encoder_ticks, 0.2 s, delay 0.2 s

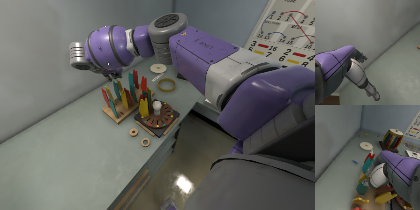R joints 109 23 -106 69 58 -90 144, 643 -206 178, 33 4 -94, 5 -100 -2, 3, tips 15 34 125, 16 60 126, 7 43 74, -10 40 66. L joints 101 65 -46 119 76 -100 45, 448 270 412, 0 0 -100, -100 0 0, 96, tips 15 12 123, 21 -106 124, 4 -106 125, -13 -107 122. Torso joints 487. Base. Head -41 49. Camera 115 -51 555, 49 -42 -76, -65 -76 0
3282,2307,844,2832,2705,1027,3690,3,15,34,125,16,60,126,7,43,74,-10,40,66,3197,2791,1530,3398,2914,907,2561,96,15,12,123,21,-106,124,4,-106,125,-13,-107,122,487,0,0,2048,1585,2610

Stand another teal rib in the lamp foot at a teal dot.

3247,2299,842,2812,2685,1050,3700,0,15,40,125,16,54,126,7,44,74,-10,40,66,3197,2791,1530,3398,2914,907,2561,96,15,12,123,21,-106,124,4,-106,125,-13,-107,122,487,0,0,2048,1585,2610
